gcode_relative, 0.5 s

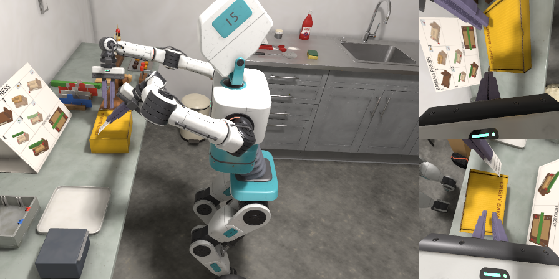R 591 -104 986, -2 37 -93, 99 13 3, 16. L 540 46 1016, 71 0 -71, -70 -9 -70, 0. Base. Camera 171 1138 1750, -2 -81 -59, -100 -3 8

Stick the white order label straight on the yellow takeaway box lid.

T2 G91 G1 X12.3 Y-91.1 Z-18.1 A0.0 B0.0 C0.0 S0.1
